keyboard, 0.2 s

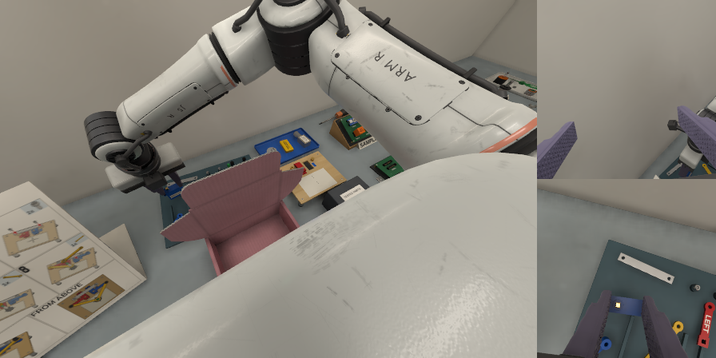R -281 427 282, -19 94 28, 82 0 57, 39. L -425 -4 68, 11 28 95, 98 13 -15, 128. Base. Head -30 54. Camera 509, 0 81 58, 100 0 0

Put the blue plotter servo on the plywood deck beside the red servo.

R> d36 r22 w7 q8 x10
